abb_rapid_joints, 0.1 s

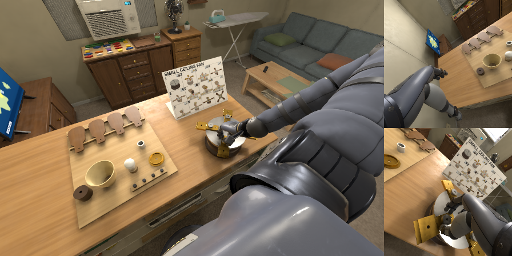R joints 9 106 -65 132 -5 -34 109, 317 -424 139, 0 0 -100, 99 -17 0, 36, tips 15 21 124, 24 72 125, 7 72 125, -10 41 66, -21 39 59. L joints 65 94 -36 138 86 -82 46, 380 332 432, 0 0 -100, -100 0 0, 96, tips 15 12 123, 21 -106 124, 4 -106 125, -13 -107 122, -28 -104 102. Torso joints 865. Base. Head -40 50. Camera 109 -49 713, 49 -41 -77, -64 -77 0
T_ROB_R: MoveAbsJ [8.5,105.7,-64.6,131.9,-5.3,-33.8,109.4], vmax, fine, tool0;
T_ROB_R: g_MoveTo 35.6;
T_ROB_R: Set_thumb [14.7,21.2,124.2];
T_ROB_R: Set_index [24.0,71.8,125.0];
T_ROB_R: Set_middle [6.5,71.9,125.2];
T_ROB_R: Set_ring [-9.8,40.6,66.0];
T_ROB_R: Set_little [-21.0,39.2,59.4];
T_ROB_L: MoveAbsJ [64.7,93.6,-35.9,138.1,86.1,-82.2,46.4], vmax, fine, tool0;
T_ROB_L: g_MoveTo 96.0;
T_ROB_L: Set_thumb [15.0,12.0,123.1];
T_ROB_L: Set_index [21.1,-105.7,124.2];
T_ROB_L: Set_middle [4.0,-106.2,125.3];
T_ROB_L: Set_ring [-12.5,-106.9,121.5];
T_ROB_L: Set_little [-28.1,-104.4,102.2];
Set_torso [864.9];
Set_base [0.0,0.0,0.0];
Set_head [-39.8,50.4];

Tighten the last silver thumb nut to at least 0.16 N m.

T_ROB_R: MoveAbsJ [13.4,107.6,-68.4,123.9,-22.6,-7.5,104.2], vmax, fine, tool0;
T_ROB_R: g_MoveTo 35.9;
T_ROB_R: Set_thumb [14.8,20.7,124.2];
T_ROB_R: Set_index [24.0,71.9,124.8];
T_ROB_R: Set_middle [6.6,71.9,125.0];
T_ROB_R: Set_ring [-9.9,40.6,66.2];
T_ROB_R: Set_little [-21.4,39.2,58.7];
T_ROB_L: MoveAbsJ [64.7,93.5,-35.8,138.1,86.1,-82.3,46.5], vmax, fine, tool0;
